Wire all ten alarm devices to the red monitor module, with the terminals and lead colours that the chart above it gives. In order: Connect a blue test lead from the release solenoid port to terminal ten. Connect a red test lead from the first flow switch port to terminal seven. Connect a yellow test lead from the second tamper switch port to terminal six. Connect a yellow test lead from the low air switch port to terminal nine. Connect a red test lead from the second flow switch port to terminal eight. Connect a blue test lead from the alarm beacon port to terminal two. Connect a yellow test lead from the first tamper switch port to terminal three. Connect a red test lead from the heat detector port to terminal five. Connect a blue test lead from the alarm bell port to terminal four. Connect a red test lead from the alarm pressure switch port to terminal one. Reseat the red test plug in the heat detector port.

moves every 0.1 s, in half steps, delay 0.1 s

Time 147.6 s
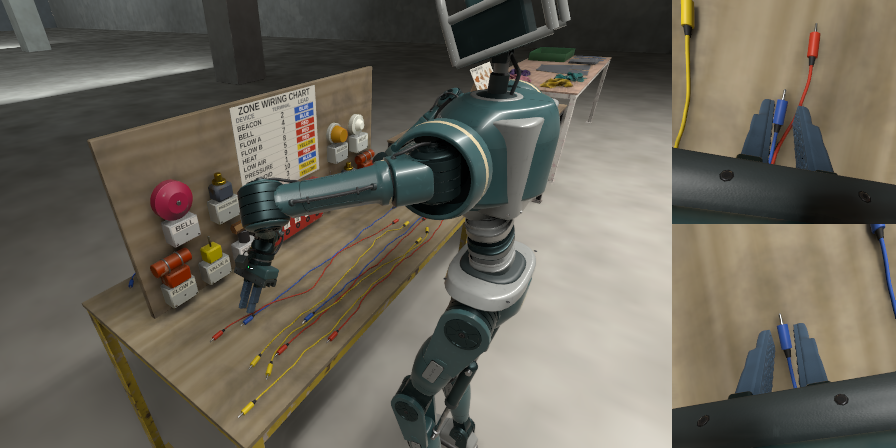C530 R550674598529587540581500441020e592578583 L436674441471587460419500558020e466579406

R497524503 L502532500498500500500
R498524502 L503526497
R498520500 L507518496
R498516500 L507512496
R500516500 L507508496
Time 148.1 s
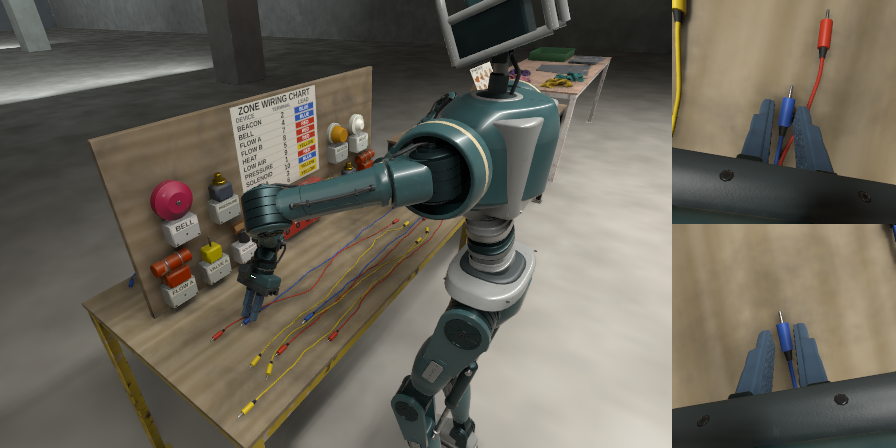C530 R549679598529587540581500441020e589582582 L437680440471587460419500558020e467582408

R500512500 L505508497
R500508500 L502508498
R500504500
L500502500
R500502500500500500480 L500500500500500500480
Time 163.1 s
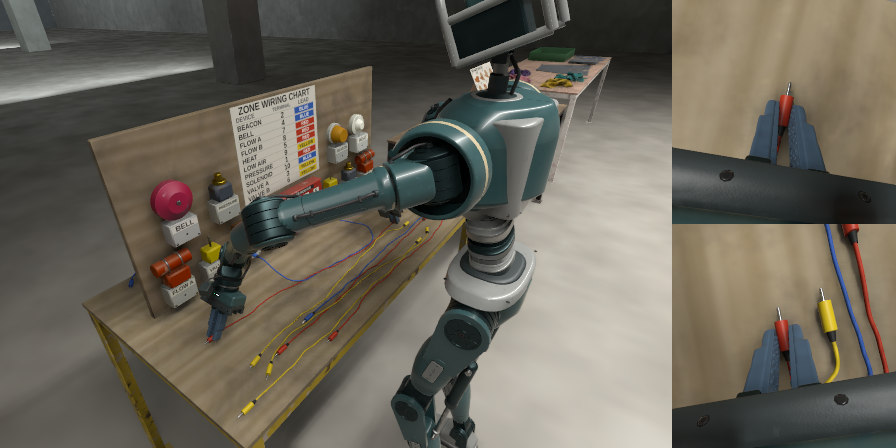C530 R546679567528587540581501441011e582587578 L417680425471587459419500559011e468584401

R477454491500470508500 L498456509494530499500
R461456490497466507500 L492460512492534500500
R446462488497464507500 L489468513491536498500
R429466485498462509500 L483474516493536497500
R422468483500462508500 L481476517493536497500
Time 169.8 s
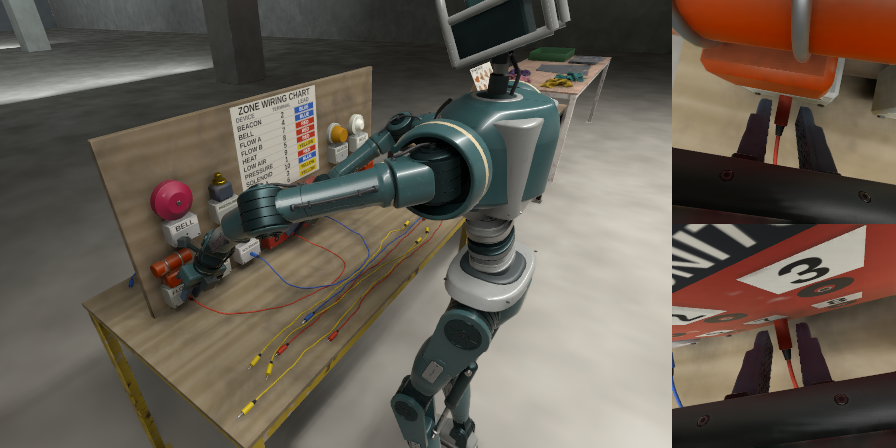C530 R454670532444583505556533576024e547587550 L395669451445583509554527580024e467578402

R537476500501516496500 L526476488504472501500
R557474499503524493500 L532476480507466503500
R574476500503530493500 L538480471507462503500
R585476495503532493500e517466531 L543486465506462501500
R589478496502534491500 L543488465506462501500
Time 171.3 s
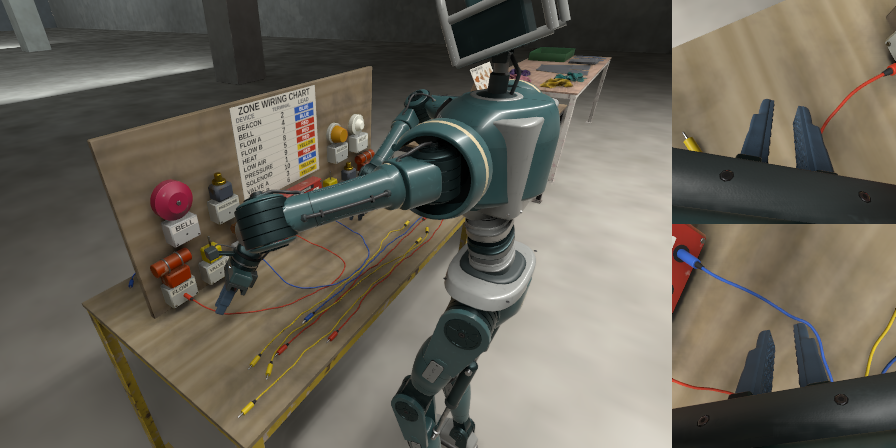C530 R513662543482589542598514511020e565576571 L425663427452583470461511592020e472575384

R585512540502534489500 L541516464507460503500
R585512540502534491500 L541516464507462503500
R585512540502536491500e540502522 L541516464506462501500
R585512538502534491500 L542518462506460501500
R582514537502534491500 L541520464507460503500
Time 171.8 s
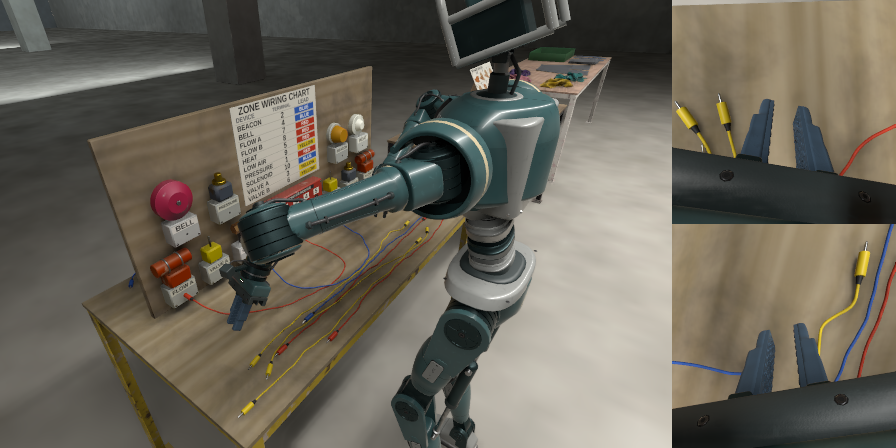C530 R535666554504589546598506480020e576577578 L436667417464584460432505573020e474577380

R580520535502534491500 L539522466507462503500
R574524534503532493500 L538522467507464503500
R564526530503528493500 L536522469506466501500
R546522522503520495500 L527518475504474501500
R528516514501512496500 L517512484502482500500
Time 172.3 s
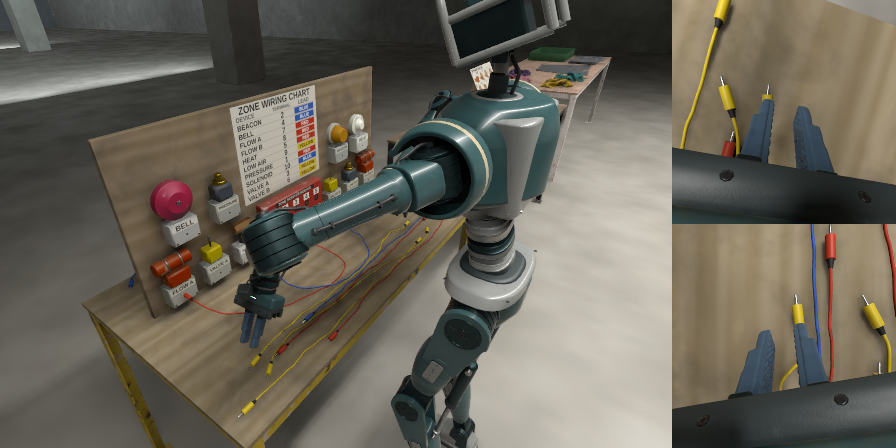C530 R554671562522587544589501454020e587580581 L446672409476586455412500547020e476579376

R514508507500506498500 L506506492502490500500
hold
L500500500
hold
hold
R498508500 L500510500
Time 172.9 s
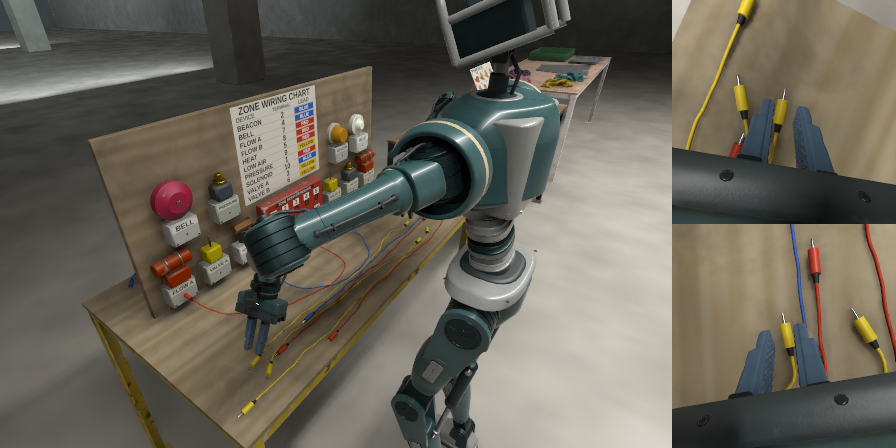C530 R556673564524587543587500450020e588580582 L447673407479587455409500541020e477579376

R498518500500498500500 L500518500
R498526500 L500526500500498500500
R498528500e496526493 L500528500
R498526500e503526495 L500526500
R500522502e505524497 L500522502e495504513
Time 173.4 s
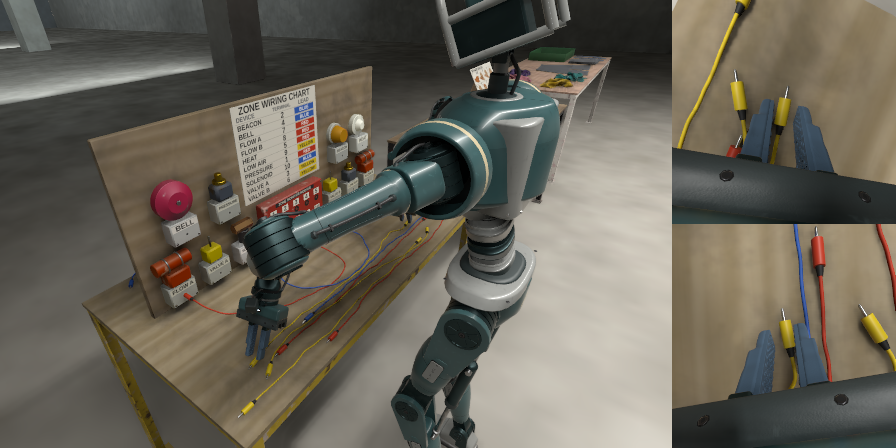C530 R556679564524587543587500451020e587585580 L447680407480587454409500541020e476582378

R500516502e503514497 L500516500
R500512500e502510498 L498510500
L500506500
R500502500
hold
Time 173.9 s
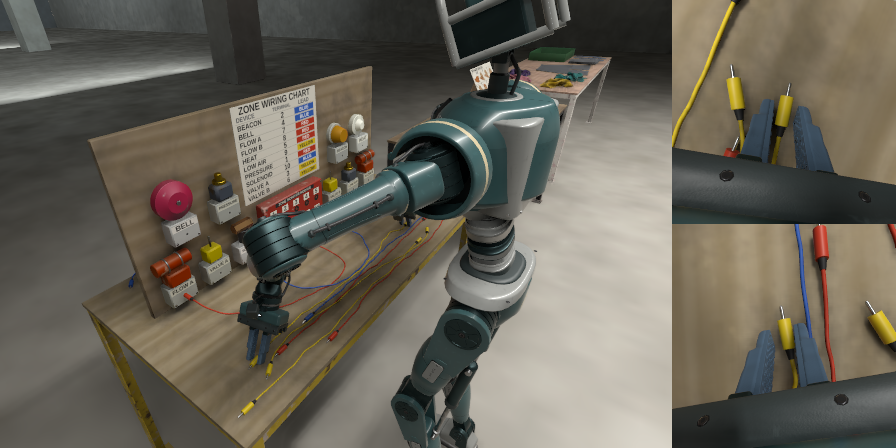C530 R556681564524587543587500451020e587587580 L447682407479587454409500541020e475582380

R500500500502500500480 L500500500500500500480
R500500500
hold
hold
hold
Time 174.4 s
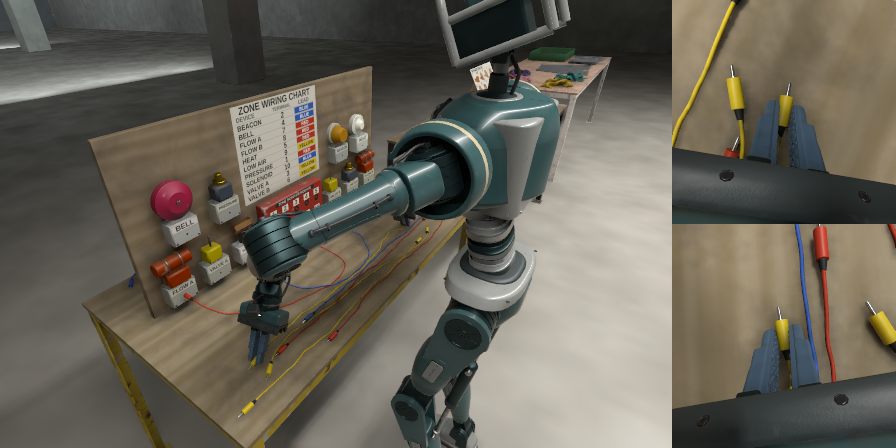C530 R556681564524587544587500451011e587588580 L447682407479587454409500541011e475582380

hold
R500492498500494500500 L500492502500506500500
R498480498500488500500 L501480506500514500500
R492466500500482500500 L501466514500522500500
R486460501500476500500 L501458522500530500500
R475462508500472500500 L497456540500536500500
R465468516500470500500 L492460555500538500500
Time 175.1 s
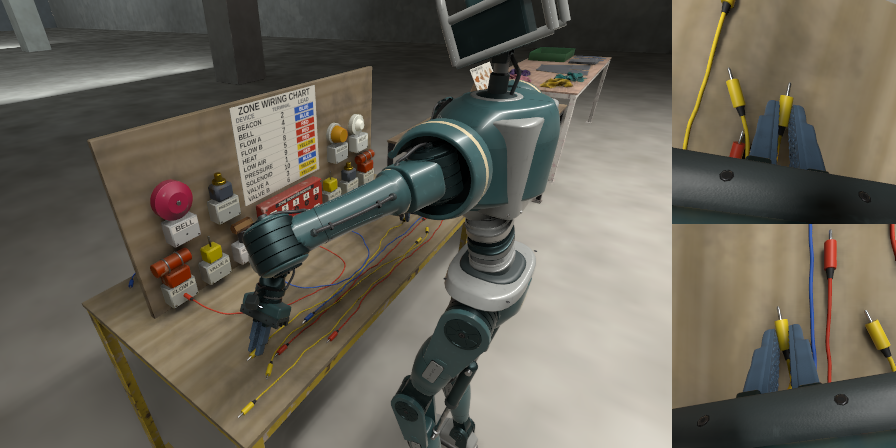C530 R554674564517587547594501465011e588582581 L448675411471587459418500557011e476579377

R454474523500470500500 L485464571500538500500
R446476525500468500500 L484468582500538500500
R443478527500468500500 L484468592500538500500
R439478528500470500500 L483468596500538500500
R439482528500470500500 L486472602500536500500e475490559
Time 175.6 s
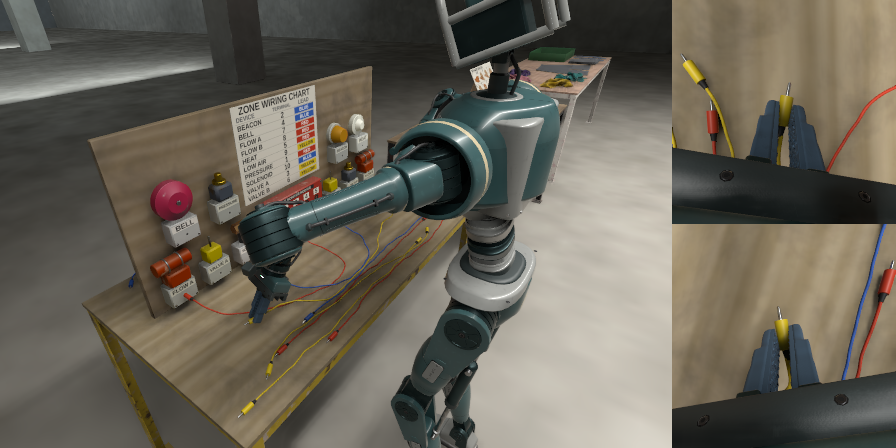C530 R541668570504586550600500492011e586576582 L444666431459587471442500581011e472578385

R438484526500470500500 L489480605500536500500
R438488526500468500500 L492486609500538500500
R440492524500470500500 L496490610500538500500
R441496522500470502500 L503492610500536500500
R443496519500470502500 L507494611502536500500
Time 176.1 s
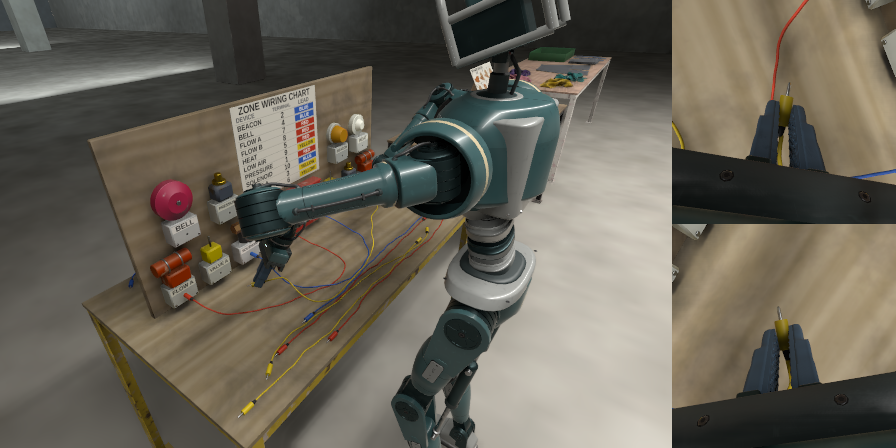C530 R525664577490586549598500519011e583573581 L442661459452586486472500596011e467577403

R447498518500468500500 L511498612502538500500
R450498514500468500500 L517500611500538500500
R455500510498468500500 L520502606500538500500
R459502509498470500500e504508501 L524502603500538500500
R463504507500470500500e504510501 L524506597502538500500
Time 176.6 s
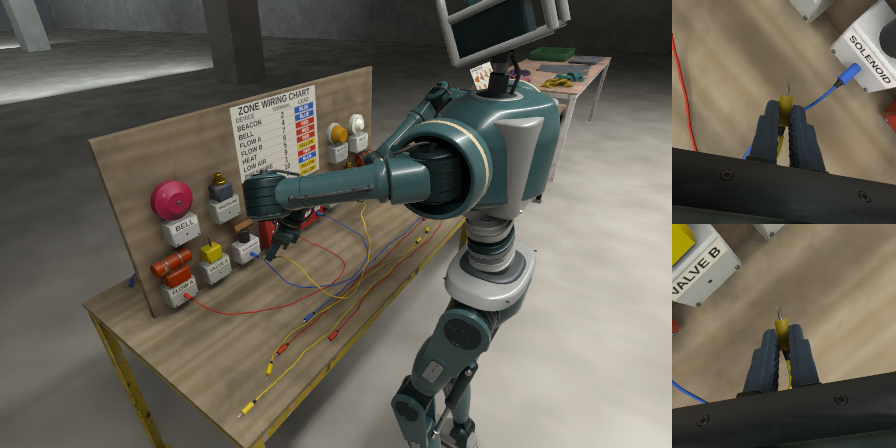C530 R512664581476587544589500546011e581572580 L446661488450587502505500600011e466579421

R468506503500470500500 L527510592502538500500
R468506503500468500500 L525516582502538500500
R472510504500468500500 L523520575500538500500e511506549
R475514506500470500500 L519528563500538500500
R479518505500470500500e502514500 L513532557500536500500
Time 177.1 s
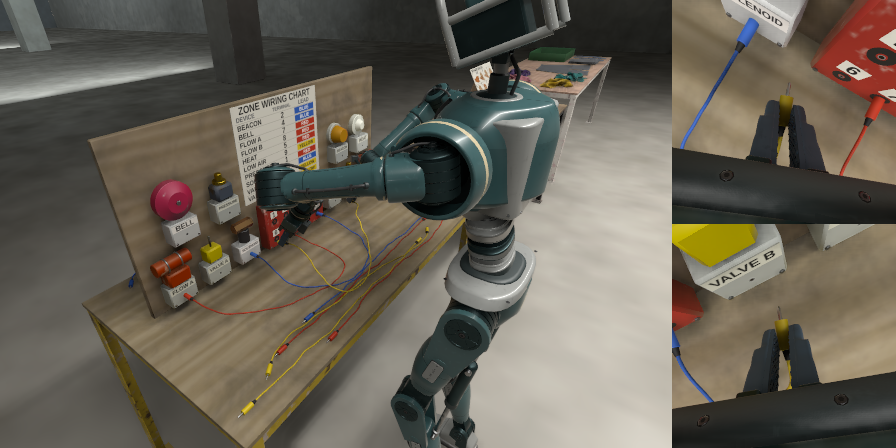C530 R503666582465587536572500569011e580573580 L453665510454587519538500592011e469581435

R481518504498474500500e511522502 L503534540502532500500
R483514508498478500500e506520501 L499528531502526500500
R486508509500486502500 L494518518500516500500
R489504507 L492510512500508500500
R493502504
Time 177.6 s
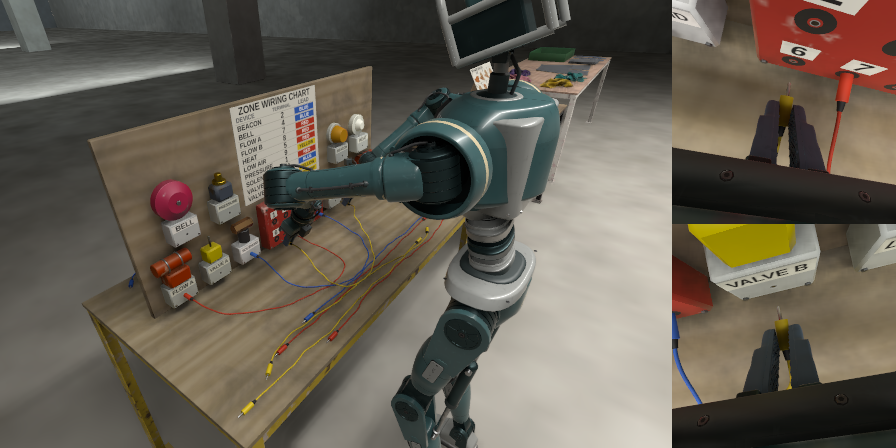C530 R499669583459586529558501581011e581577580 L453671519460587529558499581011e471585438

hold
R500500500
hold
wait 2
R495498505500500498500 L493498504
R490498509 L485498507498498498500
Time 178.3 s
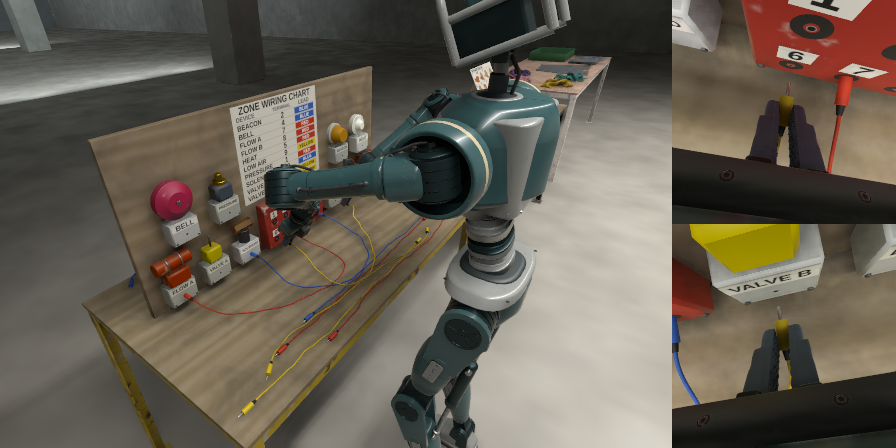C530 R498670584459586529558501581011e580577579 L452672519460587530559499581011e471585439

R484498512 L484498510
R484500512 L484500512
R486500509 L486500511
R488500509 L488500509
hold
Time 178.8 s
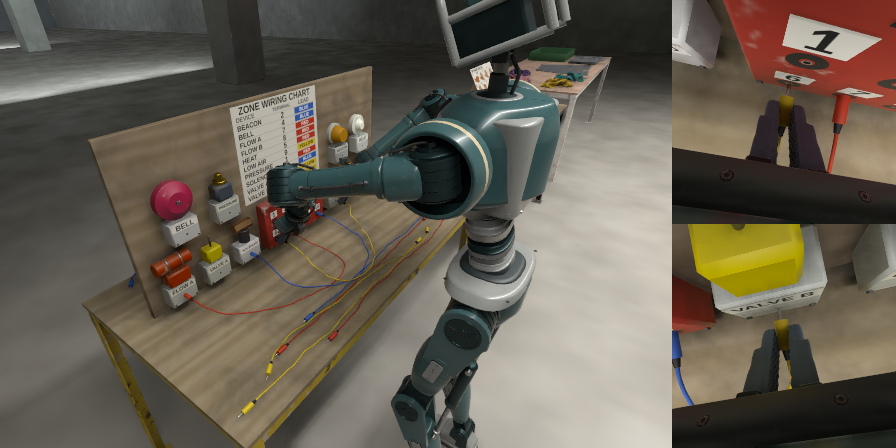C530 R495669586459587529558501581011e577577578 L448672522460587528558500582011e472585441

R495498503
hold
hold
R490500509 L490500509502502502500
R482500512503500503500 L482500512
R477500516 L479500515503500503500
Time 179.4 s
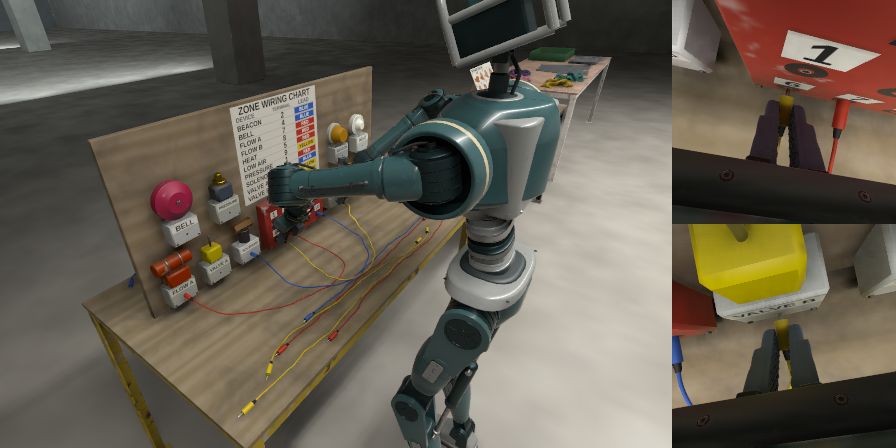C530 R494669587460587528558501581011e576578578 L447672522460587529558499581011e472585442

R474500520 L475500518
R479500517501500504500 L479500517
R481498515 L481498515
hold
L481498515505500505500
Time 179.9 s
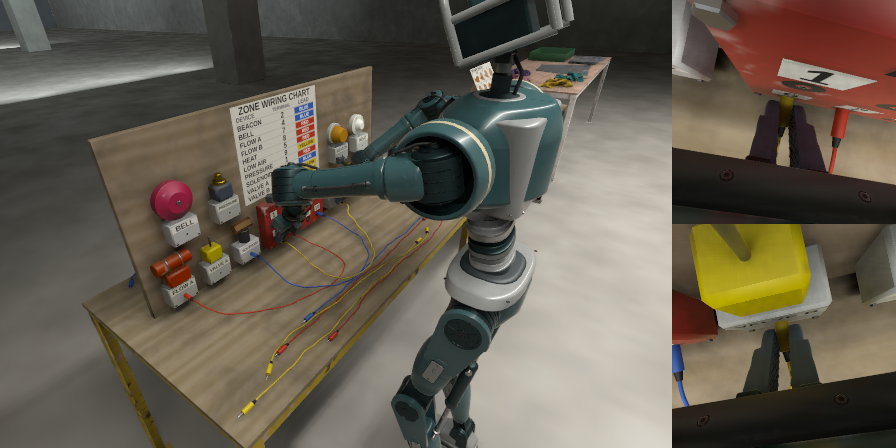C530 R492670588460587528558501581011e575578577 L446672523460587528558500582011e473586443

hold
hold
R493498506503498503500 L493498506502500502500
R502498500500500502500 L502498500502500500500
R503498497500500500500 L504498499
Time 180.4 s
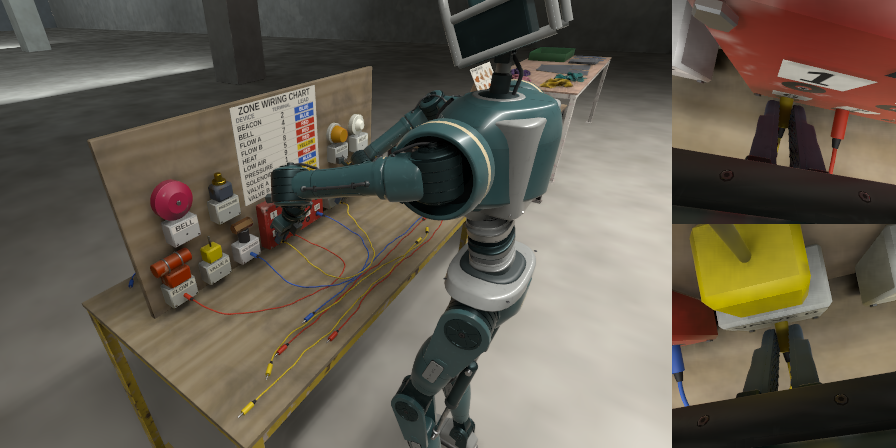C530 R492670588459587528558501581011e576578578 L446672523460587529558500582011e472585442

L504498499
hold
hold
R502498498500500500513 L504498499500500500513
hold
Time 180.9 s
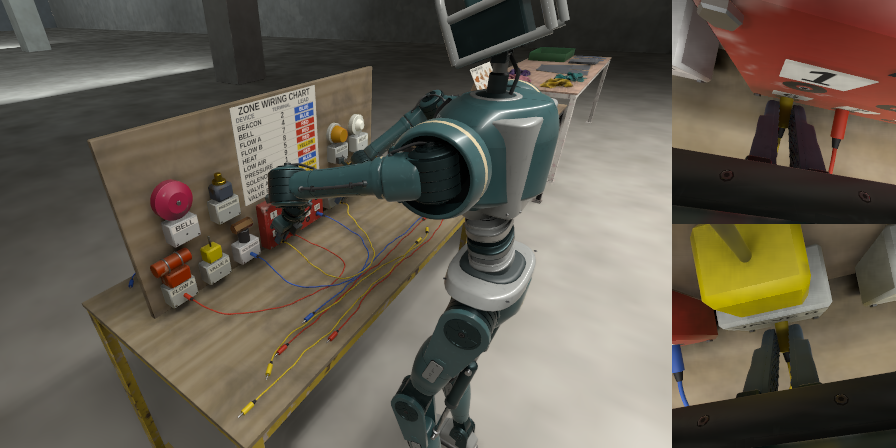C530 R492670588459587528558501581013e576578577 L446672523460587529558499582012e472585442

hold
R502500502
hold
hold
hold
R500498500 L502494498500498500500
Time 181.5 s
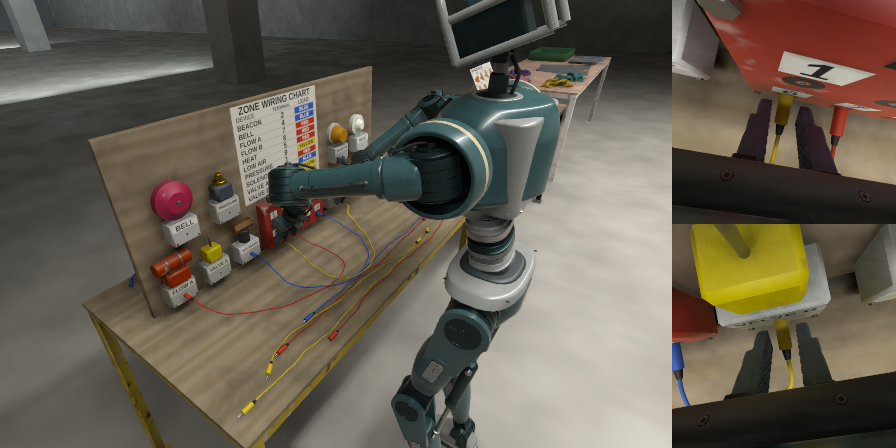C530 R493669588459587528558501581024e576578578 L447672523460587529558499582024e472585442

R502496498500502500500 L505488495500492500496
R505490497500504500500 L511478485500484500500
R509486496500506500496 L518472471500476500500
R517482492500510500500 L522472452500470500500
R525480484500514500500 L525478437500464500500
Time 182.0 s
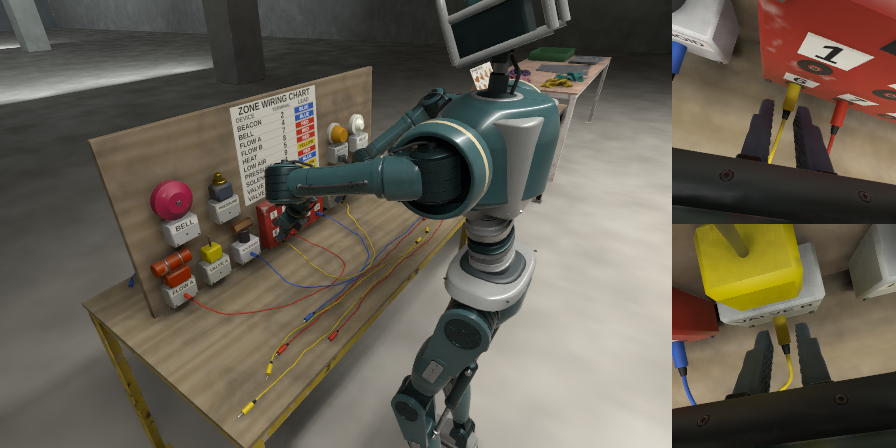C530 R495667587461587530562501579020e578576579 L450666517456587523544499590020e470582439

R535480482500516500500 L527482428498462500500
R545482480500518500500 L529482428498460500500
R552484476500520500500 L530482425498460500500
R557486473500522500500 L528482426500460500500
R559486472500524500500e525490509 L523486423500462500500
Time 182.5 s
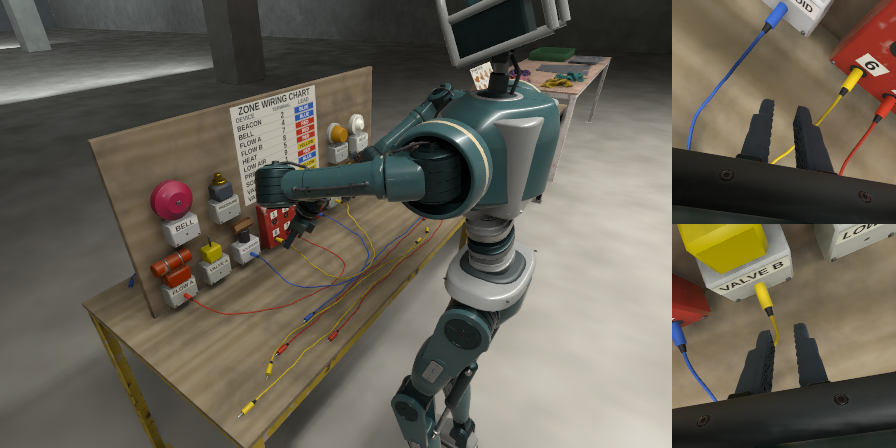C530 R507662581466587536574501567020e585573582 L457661498451587505510499599020e467580430

R559488472500524498500 L517494422500462500500
R559490472500522498500 L508502420498460500500
R562494474500522500500 L500506418498460500500
R560500474502522500500 L495508417500462500500
R559506472502522500500 L495508415500460500500
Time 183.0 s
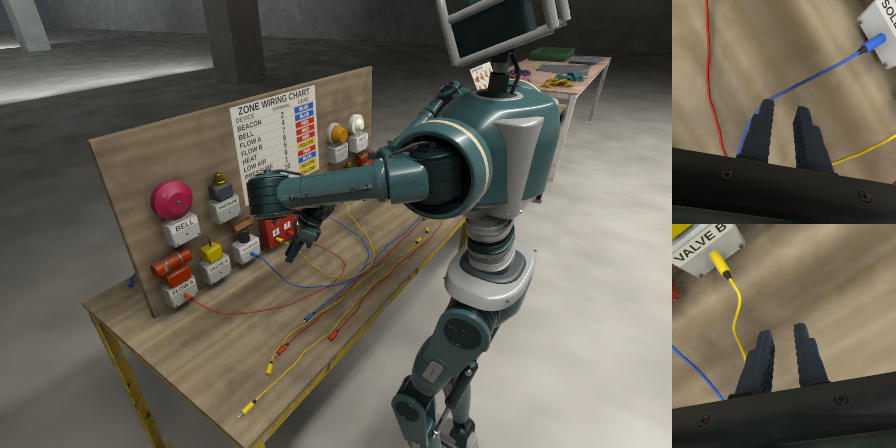C530 R523660574475587543586500551020e592573584 L459661477452587488476499597020e466581418

R561508472500522500500 L497510416500460500500
R564512473500524500500 L498508418498460500500
R562512474500524498500 L498508418498462500500
R561512472500524498500e511512502 L497508416500462500500
R561512472500522500500e510514500 L497510416500460500500
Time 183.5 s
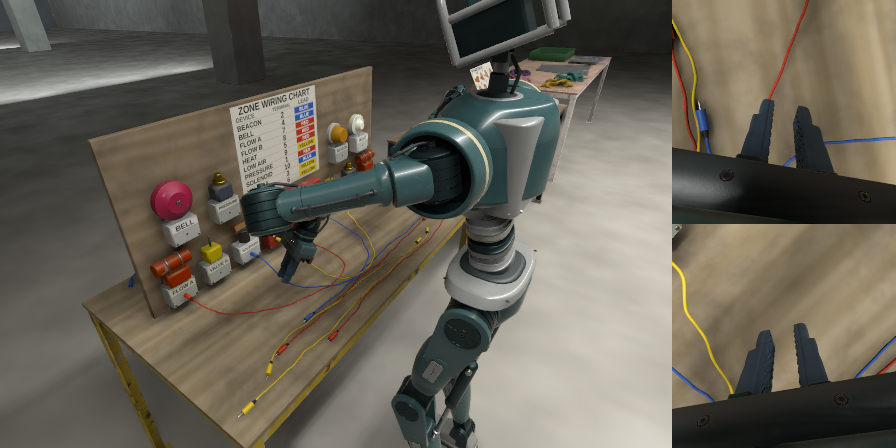C530 R538662567484587547595500531020e596576584 L458663455459587472443500582020e467582405

R563512471500522500500e515516501 L498508418500460500500
R562512474500522500500e514520499 L498508418500462500500
R562512474500524500500e512518499 L500508418500462500500
R561512472500524500500 L500510418498460498500
R560512474500522500500 L498508420498460500500
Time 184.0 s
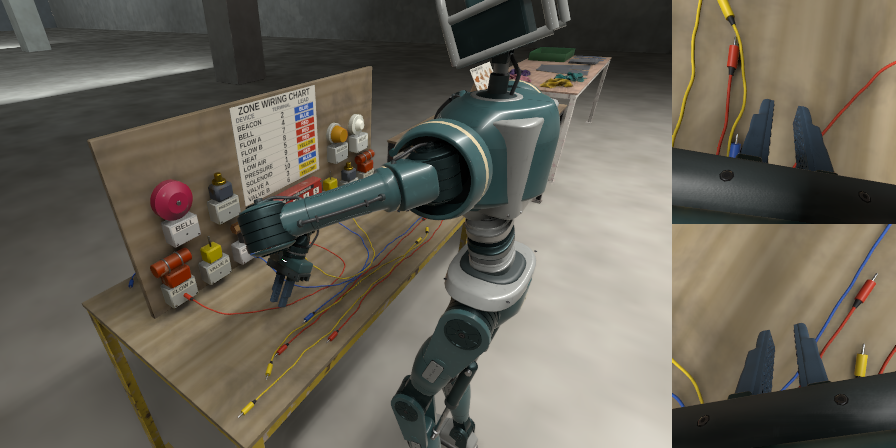C530 R555665560494587549599501511020e600581584 L458666434471587459418500557020e470581390

R558516474500522498500 L498508420500460500500e517488451
R556518475500520498500 L500508420500462500500
R550518476502520500500 L500512420500462500500
R547520481502518500500 L501518422500462500500
R537518483500516500500 L498522427500462500500
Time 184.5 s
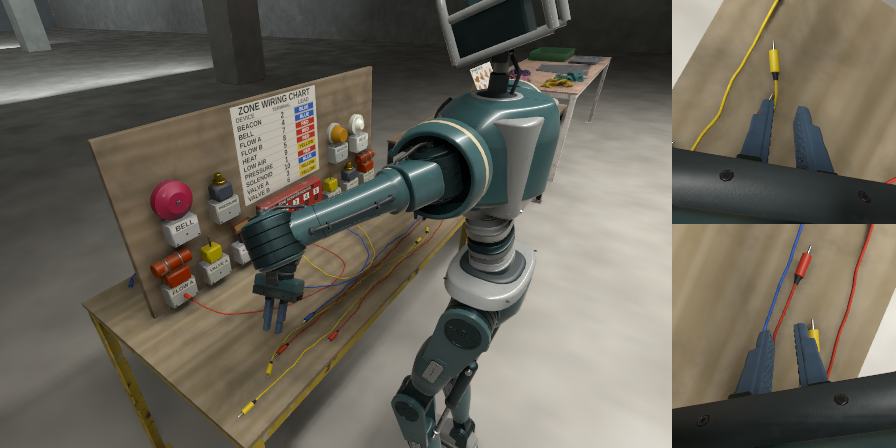C530 R569670554503586550600500493020e602587583 L458669413487587452403500525020e476579378

R530516487500512500500 L497526435500466500500
R521510491500508500500 L499522451500474500500
R513506495500504500500 L499514467500484500500
L500506484500492500500
R502502500 L499502496
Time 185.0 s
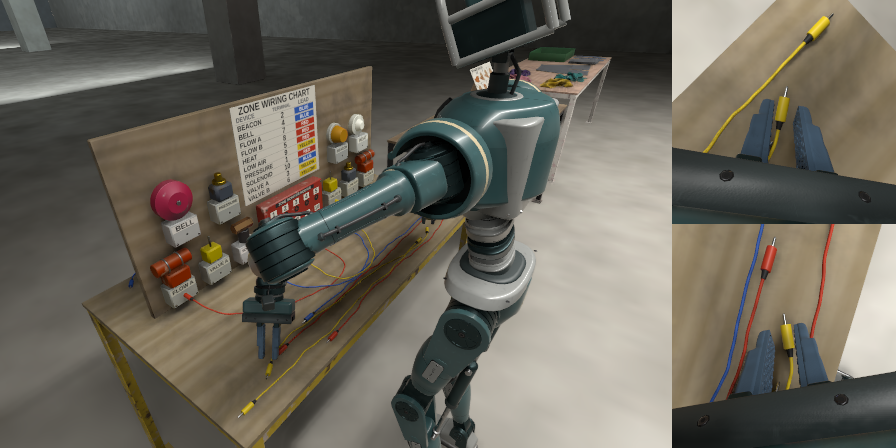C530 R573673552506587550599501486020e604590582 L457673401497587450400500505020e479579373

hold
hold
R498510498500502500500 L500510500
R498520498500506500500 L500520500
R498526498 L498526500
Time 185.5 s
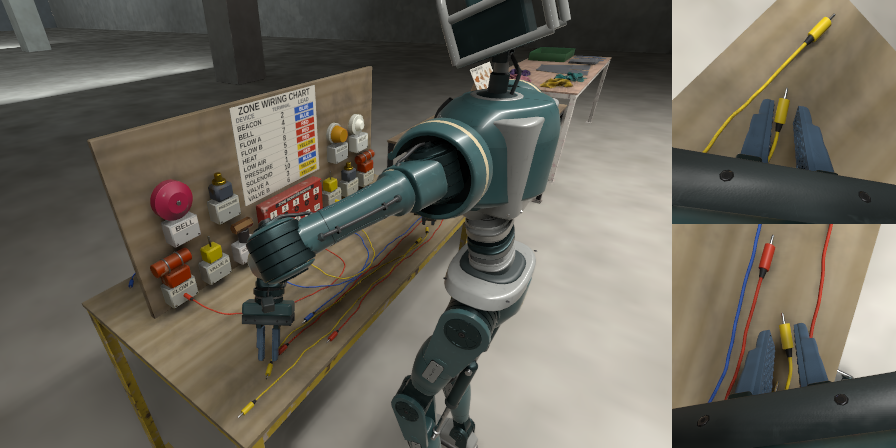C530 R573675552507587550599500484020e603591582 L457675401497587450400500505020e478580374

R500528498498504500500 L498528500
R500526500 L500526500
R500522500500502500500 L500522500
R500516500 L500516500
R498512500 L500512500
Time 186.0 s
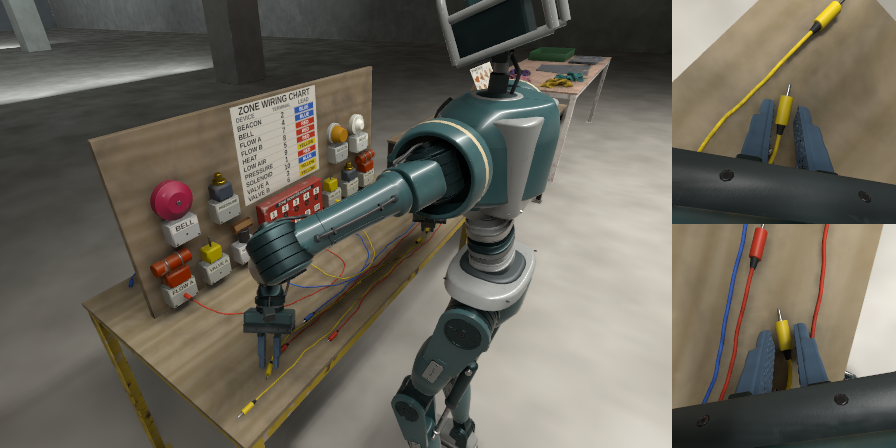C530 R573681551509587549598500482020e601595580 L457681402497587450400500505020e477583376

L500506500
hold
hold
R502500500500500500480 L500500500498500500480
hold
hold
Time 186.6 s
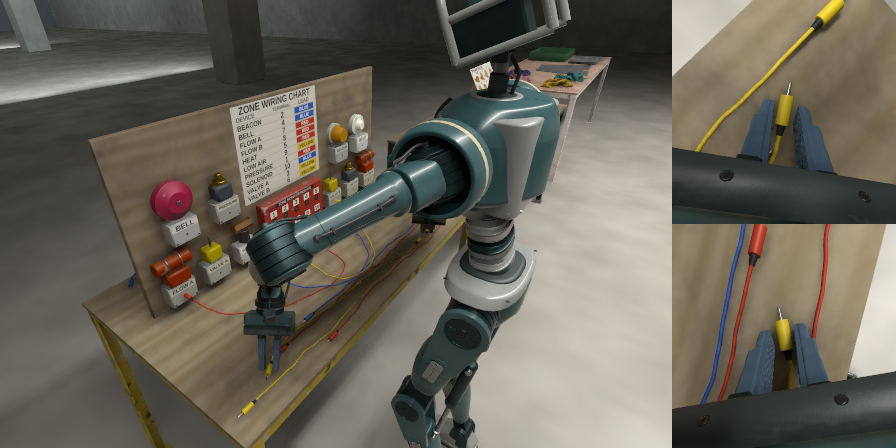C530 R573681552509587549598500482013e601595580 L457682402497586450400500505012e477583377

hold
hold
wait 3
R498492498500496500500 L500492502502506500500
R496482499500492500500 L501482506502514502500
R494468501500488498500 L503468512505524503500
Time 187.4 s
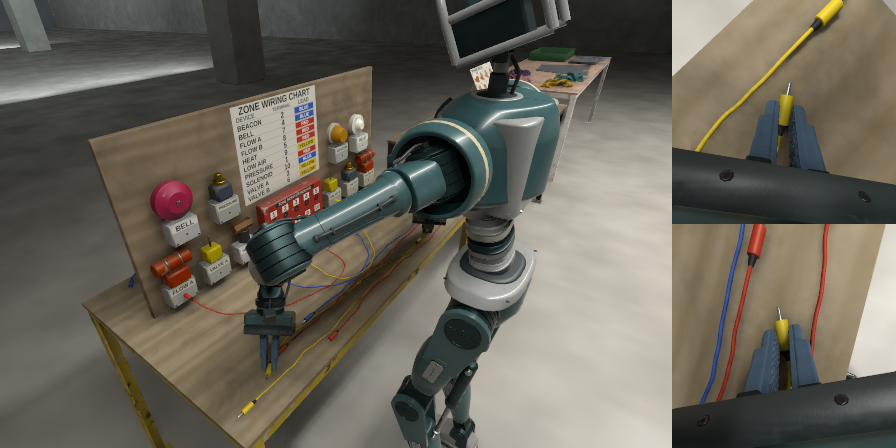C530 R573680551508587549599500484011e602594581 L457681402496587450400500508011e477582376

R489462507502484498500 L503460522505532503500
R481464515502480498500 L501460539505538503500
R469470526502480498500 L496464556505538503500
R459476536500480498500 L492470572507538503500e486492520
R454480541500480500500 L490472582507538503500
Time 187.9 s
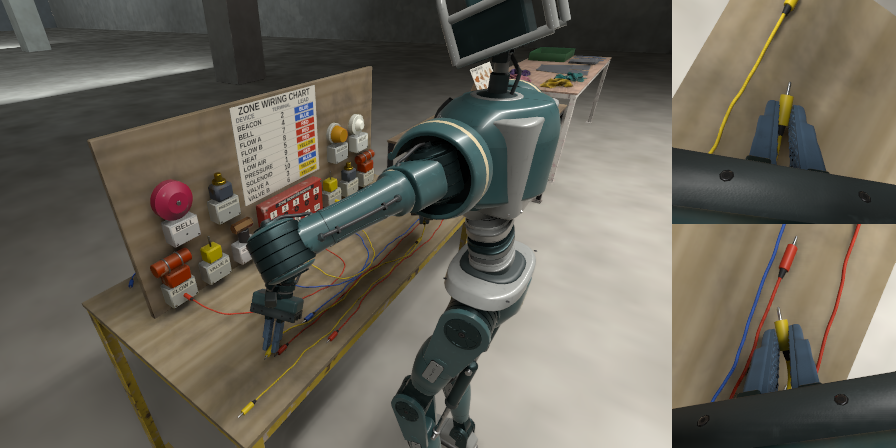C530 R568672555502586551600498500011e603587583 L457672411479588458407496537011e477579375

R449482547500480500500e499466506 L490472592507538503500
R444480552502480500500e495462507 L491472603507538503500
R441480555502480498500 L490474609507538503500
R443482554500480498500 L491476611507536503500
R444486552500480500500 L495480612507536503500
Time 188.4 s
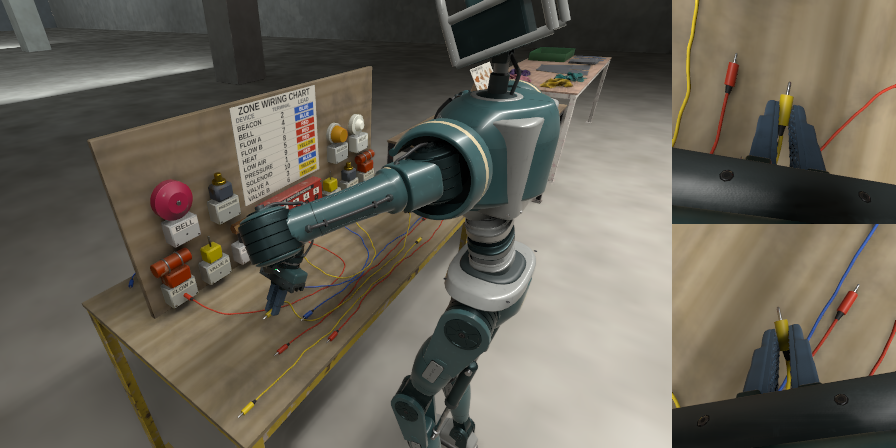C530 R554667568494586551598497518011e603578585 L454665437465590473425491566011e471579387

R446490551500482500500 L499484613507536503500
R448492549502482500500 L504488614507534503500
R450494548502482498500 L506492616507532503500e483502580
R453496546500482498500 L508494615507532503500
R455496545500482500500 L510496615505534503500
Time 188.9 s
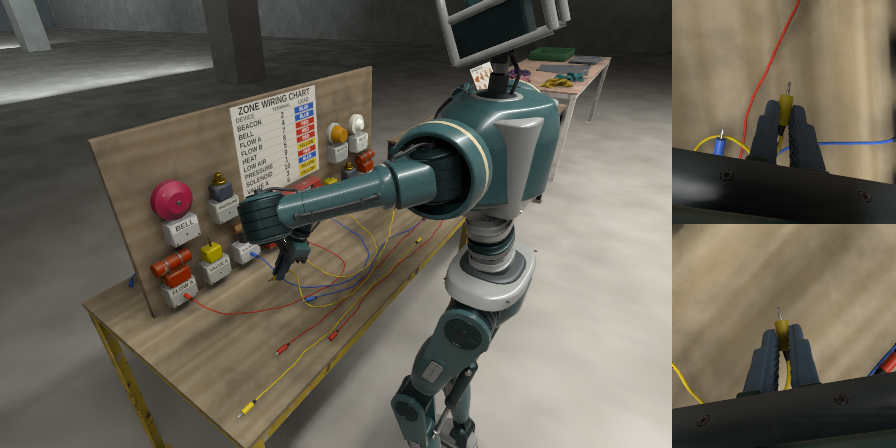C530 R540665581486586549594496534011e601574585 L455661467457590490449485585011e466580407

R458496542500482500500 L516496613507534503500
R462498541500482500500 L520498612507534503500
R464500539502482500500 L524500612507534503500
R466500539502482500500e496506499 L526500613507534503500
R469500536502482498500e502510500 L530500612507534503500
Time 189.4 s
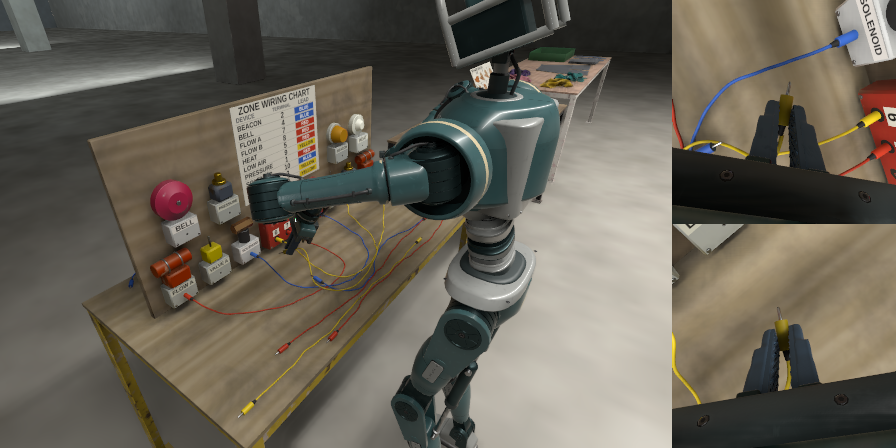C530 R530664592479586547587495549011e599573585 L460661497455589508477480595011e467583427

R473500535500482498500e496504499 L531502610507534503500
R475502532500482498500 L535504609507536503500
R476504530500480500500 L536506605507538503500
R480504527502480500500 L538508602507538503500
R483506524502480500500 L534512595507538503500
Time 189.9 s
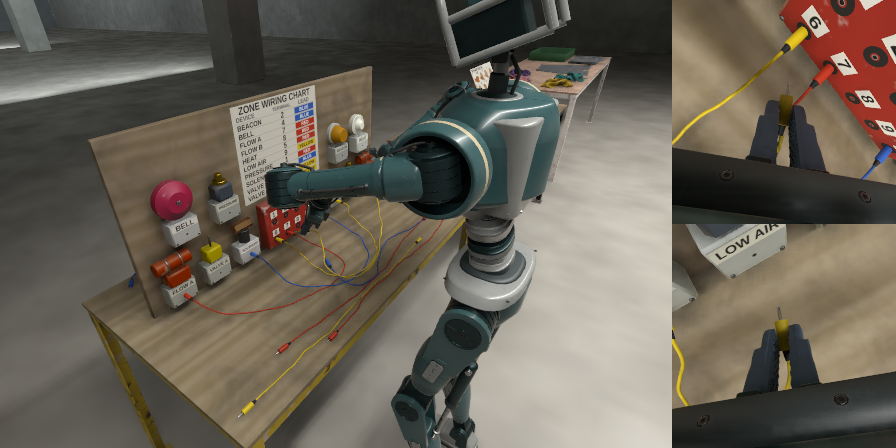C530 R522665600472586543578494563011e598573585 L468662525459587527509474596011e473585445

R485508522500480498500 L532518587509538502500
R485512522500480498500e496510499 L528524578509538502500
R486514520500480498500e504518499 L523528566507538503500
R489516515502482500500 L517528556507536503500
R489514515502484500500 L507526541507532503500
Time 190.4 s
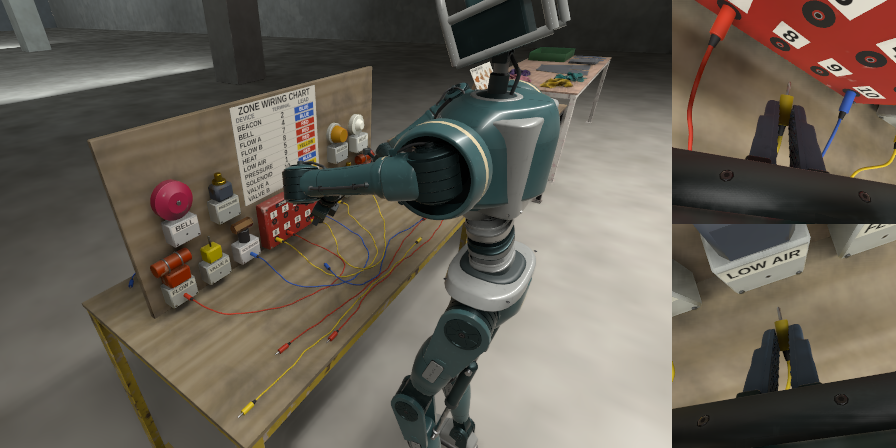C530 R519667606466586538565492576011e598576585 L476667546469584545541469586011e479590455

R486512511500486498500 L500524529505526503500
R486508511500490498500 L494518518502516502500
R490504509 L492508512
hold
hold
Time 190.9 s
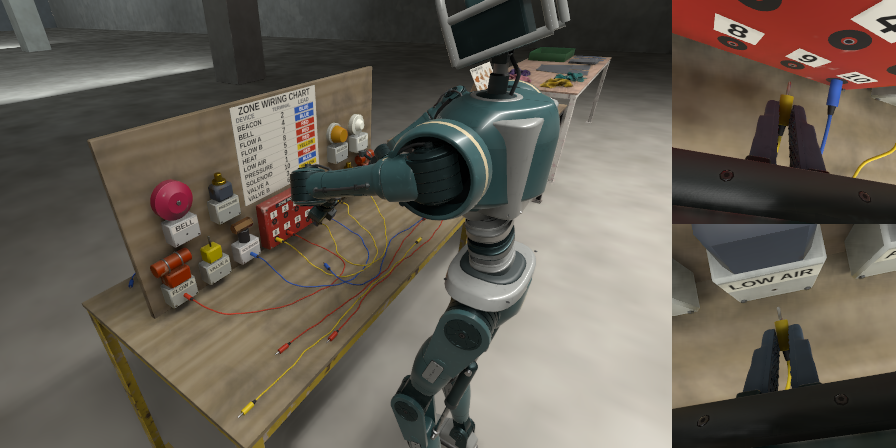C530 R516670609464586535558492581011e595576584 L476672552476582552555468577011e482592457

hold
hold
R493498506 L492500502500502500500
R488496509 L487500505500502498500
R482496510 L484500510
R484498510 L484500512
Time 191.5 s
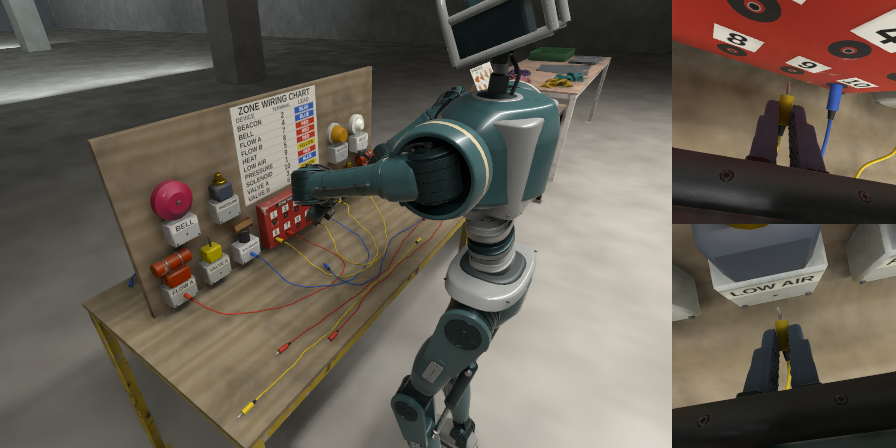C530 R514669610464586535558492581011e593576584 L474672552477582552555467577011e482592457

R486500511 L486500509
R488500509 L488500509
hold
hold
R497498503
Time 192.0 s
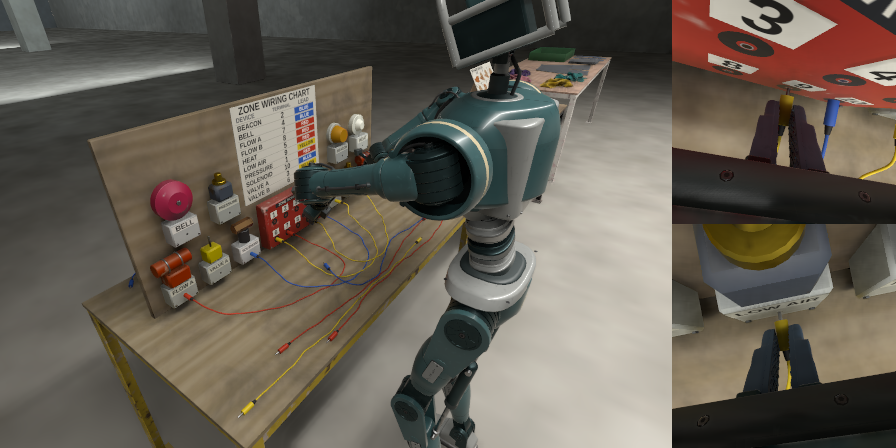C530 R511669611464587535558492581011e591577583 L471672554477582552555467577011e483592459

hold
R495498503 L497500503
R490498509 L489500507500500502500
R482500512503500503500 L482500512
R477500518 L477502516503498503500
R474500520503500505500 L473502518
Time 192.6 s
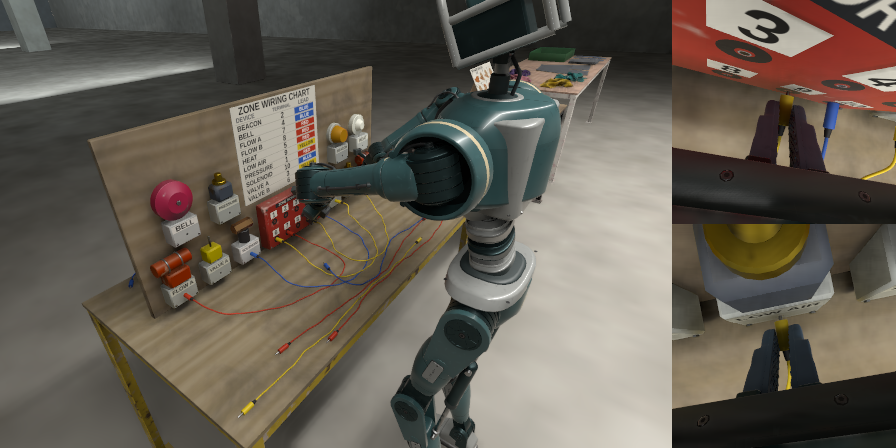C530 R510669612464586535558491581011e589578582 L470672555477583551555468577011e485593460

R479498517 L479500515
L479500515
R481498515
L480500513505498505500
hold
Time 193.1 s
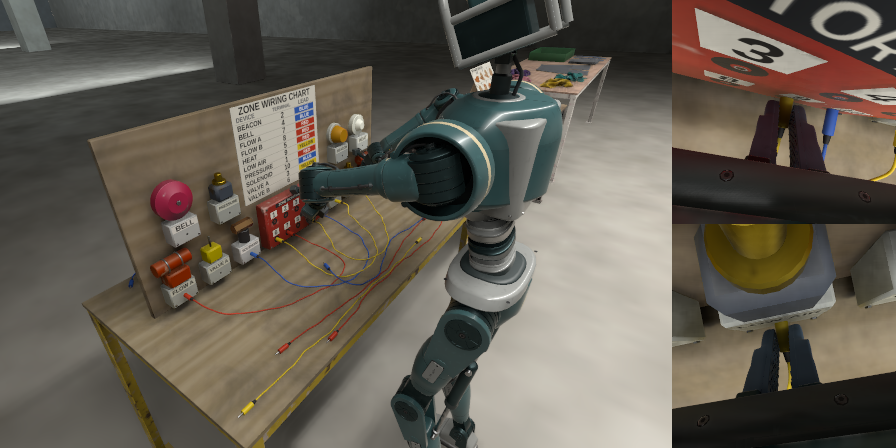C530 R510670613464587535558492581011e588578582 L469672556477583551555468577011e485593461

hold
R491498506503500503500 L491500506500500502500
R500498500500500502500 L500500500500500500500
R502498500 L502500498
hold
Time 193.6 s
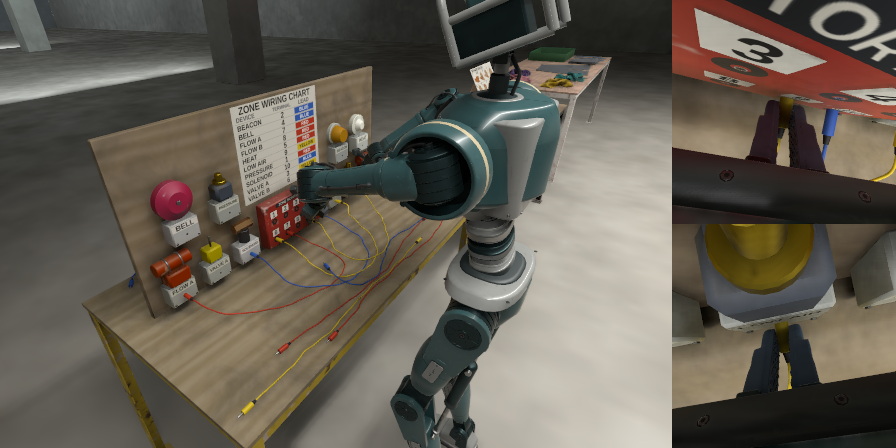C530 R509670613464587535558492581011e589577583 L469672556476582551555468577011e484592460

hold
R500498500500500500513 L502500498500500500513
hold
hold
hold
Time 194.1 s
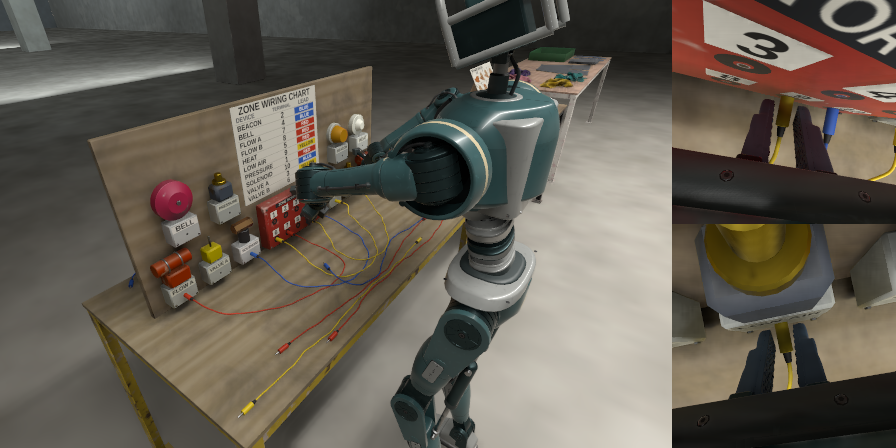C530 R510669613464586535558492581024e590577583 L470672555476582552555467577024e484593460

R502502500
hold
hold
R500500500
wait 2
R502494498500502500500 L501494496500498500500
R503488495500508500496 L502488489498494500496
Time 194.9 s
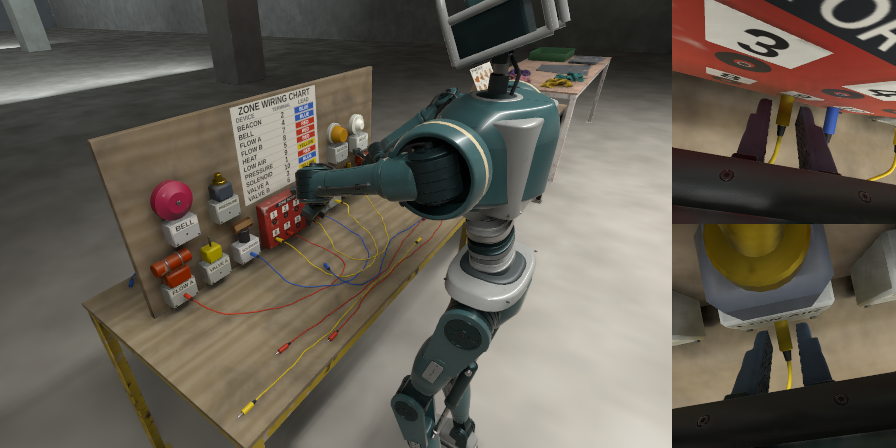C530 R510669612464586535559492581024e590577583 L470671555476582552554467577024e484592459

R512480491500516502500 L510478471496488501500
R521476485500522502500 L517470449496482499500
R534476478500528502500 L528468424494474499500
R543480472498534502500 L536470406494468499500e465472453
R550484468498536502500 L540474396491466498500e469474454
